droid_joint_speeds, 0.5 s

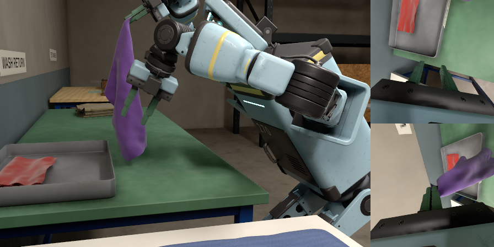R joints 162 21 -74 84 72 -97 -31, 585 -98 473, 83 1 -56, -56 0 -83, 2. L joints 141 53 -83 96 -84 80 -48, 604 260 211, 41 -27 -87, -90 0 -43, 41. Torso joints 287. Base. Camera 682 1133 339, -22 -96 -17, -97 23 1

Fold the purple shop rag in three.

[0.00, 0.00, 0.00, 0.00, 0.00, 0.00, 0.00, 0.98, 0.00, 0.00, 0.00, 0.00, 0.00, 0.00, 0.00, 0.63, 0.000, 0.000, 0.000, 0.000]
